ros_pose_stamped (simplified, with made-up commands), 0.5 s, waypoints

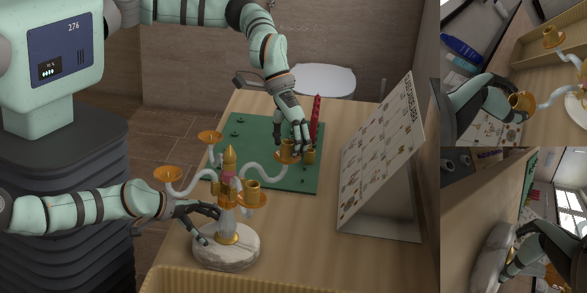R 468 35 36, 80 14 -59, -12 99 8, 80, tips 2 -6 103, 13 88 104, 3 85 105. L 585 139 245, -1 -3 -100, -94 33 0, 43, tips 13 -11 105, 20 -67 105, 5 -68 105. Base. Camera 1036 -834 818, -47 74 -48, 84 55 2
right_pose: {position: {x: 0.4684, y: 0.0349, z: 0.0359}, orientation: {x: -0.034, y: 0.890, z: 0.061, w: 0.451}}
right_gripper: {position: 0.0799}
right_thumb: {thumb_x: 0.0023, thumb_y: -0.0060, thumb_z: 0.1032}
right_index: {index_x: 0.0129, index_y: 0.0882, index_z: 0.1038}
right_middle: {middle_x: 0.0027, middle_y: 0.0847, middle_z: 0.1055}
left_pose: {position: {x: 0.5847, y: 0.1393, z: 0.2452}, orientation: {x: 0.577, y: -0.816, z: 0.009, w: 0.013}}
left_gripper: {position: 0.0433}
left_thumb: {thumb_x: 0.0130, thumb_y: -0.0114, thumb_z: 0.1047}
left_index: {index_x: 0.0201, index_y: -0.0668, index_z: 0.1050}
left_middle: {middle_x: 0.0049, middle_y: -0.0678, middle_z: 0.1050}
base: {forward: 0.0000, left: 0.0000, turn_left: 0.000}

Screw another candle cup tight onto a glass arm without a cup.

right_pose: {position: {x: 0.4695, y: 0.0332, z: 0.0299}, orientation: {x: -0.031, y: 0.891, z: 0.054, w: 0.449}}
right_gripper: {position: 0.0784}
right_thumb: {thumb_x: 0.0125, thumb_y: -0.0062, thumb_z: 0.1045}
right_index: {index_x: 0.0178, index_y: 0.0855, index_z: 0.1051}
right_middle: {middle_x: 0.0031, middle_y: 0.0844, middle_z: 0.1054}
left_pose: {position: {x: 0.5874, y: 0.1387, z: 0.2452}, orientation: {x: 0.881, y: -0.473, z: 0.003, w: 0.018}}
left_gripper: {position: 0.0337}
left_thumb: {thumb_x: 0.0130, thumb_y: -0.0165, thumb_z: 0.1047}
left_index: {index_x: 0.0201, index_y: -0.0618, index_z: 0.1050}
left_middle: {middle_x: 0.0049, middle_y: -0.0628, middle_z: 0.1050}
base: {forward: -0.0003, left: 0.0001, turn_left: 0.000}
